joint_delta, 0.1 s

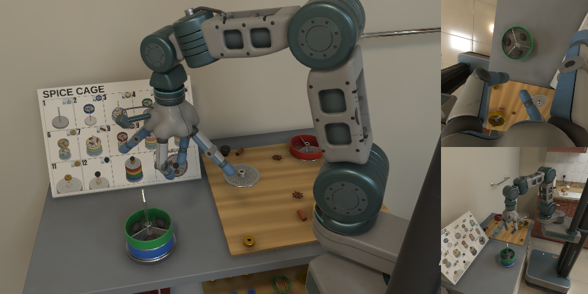R joints -48 -5 9 102 0 68 85, 386 411 226, 0 1 -100, 86 -52 0, 35, tips 0 -27 157, 124 0 138, 0 27 157, -124 0 138. Torso joints 574. Base. Camera -318 449 744, 81 -16 -56, -20 -98 -1

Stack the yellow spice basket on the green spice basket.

R533501414613508477466501t500500500i499500500m500500500r500500500
